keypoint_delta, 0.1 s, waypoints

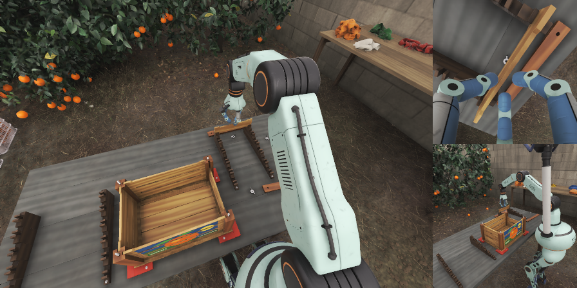R 85 585 607, 2 100 -6, -32 7 95, 23, tips 0 -19 147, 17 10 147, -17 10 146. Base. Head -18 52. Camera 721, 0 79 62, 100 0 0

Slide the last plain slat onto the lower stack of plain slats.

R500517500497500509503499492t500505500i495498500m503498500 B500500500 E504499
